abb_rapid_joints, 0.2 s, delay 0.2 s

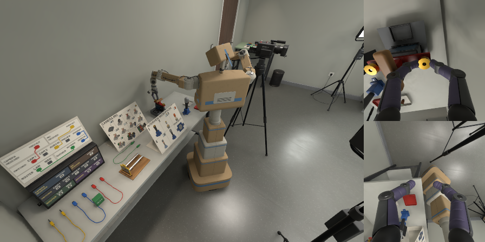R joints 117 16 -129 75 -66 33 -72, 477 -243 1126, 0 0 -100, -78 -63 0, 38, tips 0 -28 146, 0 27 146. L joints 95 51 -128 49 -65 24 -54, 413 570 999, 0 0 -100, 84 55 0, 19, tips 0 18 145, 0 -17 146. Torso joints 651. Base. Camera -1280 602 2033, 76 -15 -63, -20 -98 0
T_ROB_R: MoveAbsJ [116.6,15.7,-129.3,74.6,-66.0,32.6,-72.1], vmax, fine, tool0;
T_ROB_R: g_MoveTo 37.8;
T_ROB_R: Set_thumb [0.0,-27.8,145.5];
T_ROB_R: Set_index [0.0,26.6,146.4];
T_ROB_L: MoveAbsJ [95.5,50.5,-127.6,49.4,-65.3,23.9,-53.7], vmax, fine, tool0;
T_ROB_L: g_MoveTo 18.7;
T_ROB_L: Set_thumb [0.0,17.8,144.8];
T_ROB_L: Set_index [0.0,-17.4,145.6];
Set_torso [650.8];
Set_base [0.0,0.0,0.0];

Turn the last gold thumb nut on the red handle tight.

T_ROB_R: MoveAbsJ [116.4,15.8,-129.3,74.6,-65.9,32.4,-72.0], vmax, fine, tool0;
T_ROB_R: g_MoveTo 38.1;
T_ROB_R: Set_thumb [0.0,-27.6,145.1];
T_ROB_R: Set_index [0.0,26.7,146.0];
T_ROB_L: MoveAbsJ [95.4,50.7,-127.8,49.7,-64.8,23.9,-109.7], vmax, fine, tool0;
T_ROB_L: g_MoveTo 4.1;
T_ROB_L: Set_thumb [0.0,-13.8,126.9];
T_ROB_L: Set_index [0.0,27.7,115.5];
Set_torso [652.2];
